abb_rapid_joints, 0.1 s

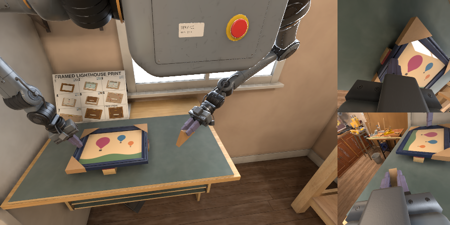R joints 49 46 -117 113 -19 16 20, 112 -26 128, -44 79 -42, 88 46 -6, 21. L joints -44 99 -35 112 1 0 120, 176 457 79, 16 -27 -95, 33 -89 31, 0. Torso joints 706. Base. Camera -423 144 598, 82 -14 -55, -18 -98 -2
T_ROB_R: MoveAbsJ [48.5,46.4,-117.1,113.0,-19.0,15.9,20.0], vmax, fine, tool0;
T_ROB_R: g_MoveTo 20.7;
T_ROB_L: MoveAbsJ [-43.5,99.2,-35.1,111.6,0.7,-0.3,120.1], vmax, fine, tool0;
T_ROB_L: g_MoveTo 0.0;
Set_torso [705.6];
Set_base [0.0,0.0,0.0];

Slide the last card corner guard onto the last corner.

T_ROB_R: MoveAbsJ [46.6,44.0,-119.5,111.5,-14.2,18.3,0.5], vmax, fine, tool0;
T_ROB_R: g_MoveTo 16.3;
T_ROB_L: MoveAbsJ [-43.6,98.0,-34.2,110.9,-0.6,-0.5,119.4], vmax, fine, tool0;
T_ROB_L: g_MoveTo 1.6;
Set_base [-0.1,0.0,0.0];
